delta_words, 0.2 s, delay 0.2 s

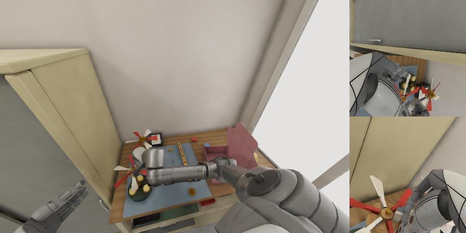R -206 579 388, -21 97 9, -66 -21 72, 0, tips 18 43 122, 21 58 125, 7 48 68, -11 46 60. L -320 413 193, 41 1 91, 50 -84 -22, 104, tips 9 10 133, 25 -112 135, 6 -113 135, -11 -113 131. Base. Camera 1626, 0 56 83, 100 0 0

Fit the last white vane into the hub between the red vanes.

R down 6 away 1 tipnear 1 tipright 1 open 1t501507497i501491495m500500500r500500500 L right 0 tipaway 0 B500500500
